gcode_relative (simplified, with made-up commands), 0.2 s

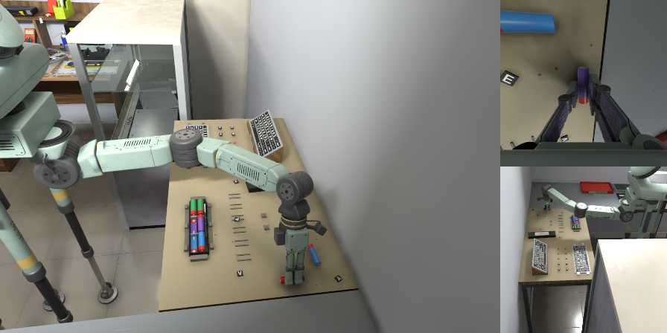R 854 -315 828, 2 -36 -93, 4 -93 36, 17. Base. Camera 648 -756 1554, 13 77 -62, 99 -12 6

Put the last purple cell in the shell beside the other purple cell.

G91 G1 X-5.4 Y3.9 Z18.9 A0.9 B-2.4 C-1.5 S0.0
